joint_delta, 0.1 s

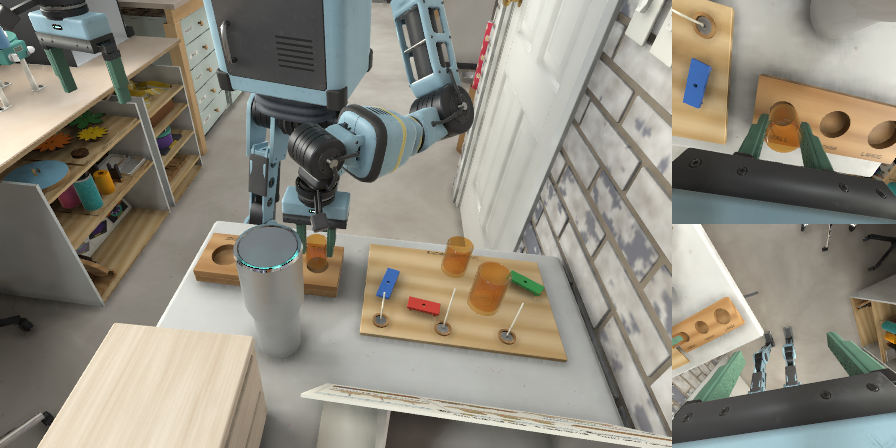R joints 97 38 -88 107 91 -92 70, 419 -155 329, 0 0 -100, 0 -100 0, 110. L joints 29 30 -34 98 38 -99 46, 406 249 83, 1 -1 -100, 22 -98 1, 41. Torso joints 520. Base. Camera 915 471 620, -71 -26 -65, -35 94 2

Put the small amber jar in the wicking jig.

L493499497485493520493489 B500500500
